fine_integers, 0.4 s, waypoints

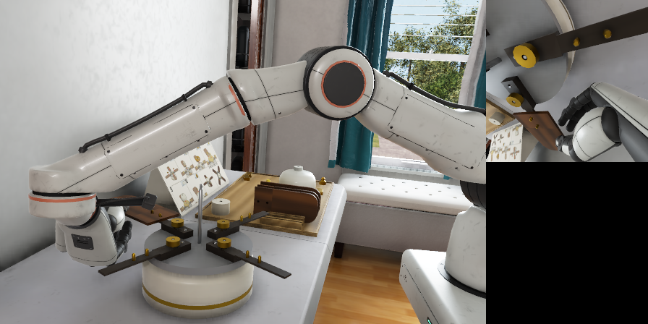R 758 -79 107, 8 -100 -1, 12 2 -99, 18, tips 21 47 176, 34 86 178, 9 86 178, -14 57 93, -30 55 83. Base. Camera 439 728 432, 9 -97 -23, -99 -10 5
75811,-7855,10702,451,21278,-21056,1792,2130,4688,17635,3405,8617,17821,900,8603,17783,-1379,5736,9252,-3031,5526,8342,0,0,0

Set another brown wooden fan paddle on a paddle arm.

77102,-3855,12978,440,21258,-21063,1825,2088,4697,17704,3399,8595,17774,899,8626,17793,-1379,5711,9332,-3026,5516,8495,-2,-56,-1
